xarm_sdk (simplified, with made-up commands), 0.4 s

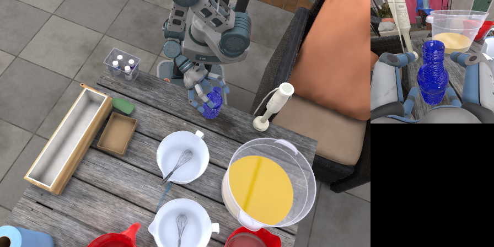R 389 17 849, 65 66 -38, 31 -69 -66, 114, tips 0 -65 158, 68 0 157, 0 68 157, -68 0 157. Camera 988 -197 1909, -42 8 -91, 2 100 8
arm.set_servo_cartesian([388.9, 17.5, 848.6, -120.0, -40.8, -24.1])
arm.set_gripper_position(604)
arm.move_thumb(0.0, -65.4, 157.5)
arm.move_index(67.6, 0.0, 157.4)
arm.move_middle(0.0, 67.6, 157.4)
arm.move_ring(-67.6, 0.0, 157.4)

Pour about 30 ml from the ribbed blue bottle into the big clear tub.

arm.set_gripper_position(464)
arm.move_thumb(0.0, -45.7, 157.6)
arm.move_index(48.5, 0.0, 157.4)
arm.move_middle(0.0, 63.1, 157.5)
arm.move_ring(-61.8, 0.0, 157.4)
